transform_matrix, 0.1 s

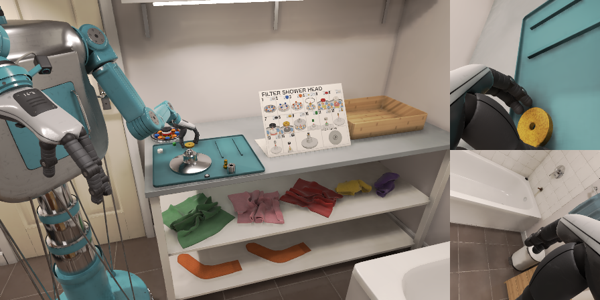R 524 -216 1229, 0 0 -100, 100 0 0, 96, tips 15 -12 123, 21 106 124, 4 106 125. L 115 618 820, 0 0 -100, -34 -94 0, 58, tips 15 -10 124, 24 -83 125, 7 -83 125. Base. Camera 898 -427 1465, -43 77 -47, 88 48 -3
right matrix: 0.000 1.000 -0.001 0.524 1.000 0.000 0.001 -0.216 0.001 -0.001 -1.000 1.229; gripper: 0.096; thumb: 0.015 -0.012 0.123; index: 0.021 0.106 0.124; middle: 0.004 0.106 0.125
left matrix: 0.942 -0.336 0.001 0.115 -0.336 -0.942 -0.003 0.618 0.002 0.003 -1.000 0.820; gripper: 0.058; thumb: 0.015 -0.010 0.124; index: 0.024 -0.083 0.125; middle: 0.007 -0.083 0.125
base: 0.000 0.000 0.000

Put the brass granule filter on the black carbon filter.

left matrix: 0.942 -0.336 0.001 0.115 -0.336 -0.942 -0.002 0.618 0.001 0.002 -1.000 0.817; thumb: 0.015 -0.011 0.124; index: 0.023 -0.084 0.125
